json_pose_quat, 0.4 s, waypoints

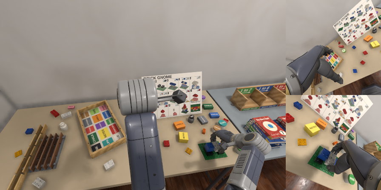R 443 -467 68, 1 1 -100, 100 0 1, 42, tips 15 15 124, 24 72 125, 6 72 125, -10 43 56, -22 42 51. L 425 -49 381, 0 0 -100, -100 0 0, 96, tips 15 12 123, 21 -106 124, 4 -106 125, -13 -107 122, -28 -104 102. Base. Camera 116 -15 760, 75 -12 -65, -15 -99 0
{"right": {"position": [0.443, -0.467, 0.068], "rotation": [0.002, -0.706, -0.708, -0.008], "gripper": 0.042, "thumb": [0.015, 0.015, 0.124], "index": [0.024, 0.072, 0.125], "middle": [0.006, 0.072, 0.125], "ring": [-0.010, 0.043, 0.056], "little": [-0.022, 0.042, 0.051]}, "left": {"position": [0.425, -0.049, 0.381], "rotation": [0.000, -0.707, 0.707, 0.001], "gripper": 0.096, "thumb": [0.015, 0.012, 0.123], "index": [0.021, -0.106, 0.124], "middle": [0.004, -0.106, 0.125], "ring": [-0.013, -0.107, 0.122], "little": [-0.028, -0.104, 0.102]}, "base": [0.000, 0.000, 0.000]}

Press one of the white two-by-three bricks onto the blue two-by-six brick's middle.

{"right": {"position": [0.440, -0.465, 0.052], "rotation": [0.012, -0.705, -0.709, -0.008], "gripper": 0.026, "thumb": [0.019, 0.058, 0.110], "index": [0.022, 0.050, 0.119], "middle": [0.005, 0.051, 0.118], "ring": [-0.010, 0.043, 0.055], "little": [-0.021, 0.042, 0.051]}, "left": {"position": [0.426, -0.049, 0.381]}}
